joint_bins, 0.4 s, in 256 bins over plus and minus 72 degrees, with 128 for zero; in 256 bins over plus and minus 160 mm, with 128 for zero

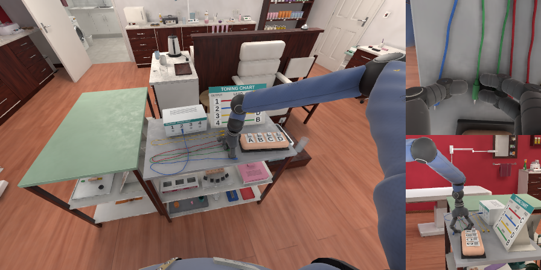R joints 95 35 -119 108 -61 -10 151, 722 -170 4, 10 2 -99, 98 17 10, 18, tips 0 -21 158, 15 20 160, -15 20 160. Torso joints 779. Base. Camera 138 -7 746, 70 -1 -71, -2 -100 0

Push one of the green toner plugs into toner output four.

128 129 128 130 128 127 129 31 128 128 128 128 128 128 128 128 128 128 128 128 128
